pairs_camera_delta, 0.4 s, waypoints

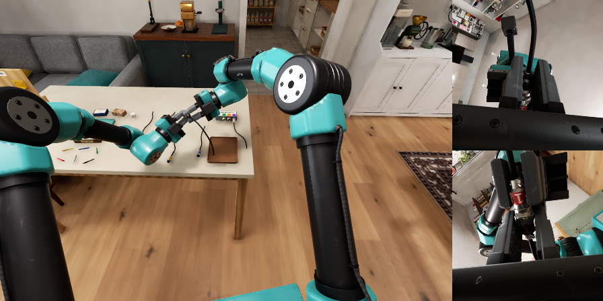R -134 -124 732, -86 51 0, 45 76 46, 18. L -158 -133 771, 62 -71 33, -54 -69 -49, 14. Camera 703, 0 -70 -71

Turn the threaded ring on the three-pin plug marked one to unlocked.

R: position x=+0 y=+1 z=+0 rotation rx=+18.3 ry=+12.6 rz=-38.4 grip=-2 | L: position x=+0 y=-1 z=+0 rotation rx=-0.1 ry=+0.0 rz=+1.1 grip=-13
